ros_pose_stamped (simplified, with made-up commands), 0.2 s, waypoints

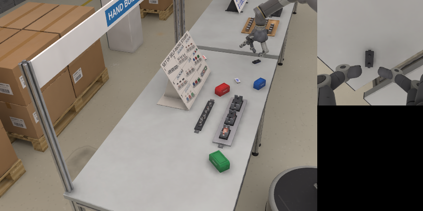R 112 -709 921, 0 -1 -100, 20 -98 1, 33, tips 0 -29 158, 30 124 158, 0 26 160, -30 125 157. Base. Camera 1157 1015 2028, -17 -78 -60, -96 27 -7
pose: {position: {x: 0.1123, y: -0.7094, z: 0.9214}, orientation: {x: 0.995, y: 0.101, z: -0.003, w: 0.003}}
gripper: {position: 0.0327}
thumb: {thumb_x: 0.0000, thumb_y: -0.0295, thumb_z: 0.1581}
index: {index_x: 0.0303, index_y: 0.1237, index_z: 0.1580}
middle: {middle_x: 0.0000, middle_y: 0.0265, middle_z: 0.1599}
ring: {ring_x: -0.0303, ring_y: 0.1249, ring_z: 0.1568}
base: {forward: 0.0000, left: 0.0000, turn_left: 0.000}

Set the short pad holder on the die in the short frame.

pose: {position: {x: 0.1103, y: -0.7091, z: 0.8916}, orientation: {x: 0.994, y: 0.105, z: -0.003, w: 0.003}}
gripper: {position: 0.0326}
thumb: {thumb_x: 0.0000, thumb_y: -0.0294, thumb_z: 0.1581}
index: {index_x: 0.0303, index_y: 0.1253, index_z: 0.1570}
middle: {middle_x: 0.0000, middle_y: 0.0267, middle_z: 0.1600}
ring: {ring_x: -0.0303, ring_y: 0.1251, ring_z: 0.1570}
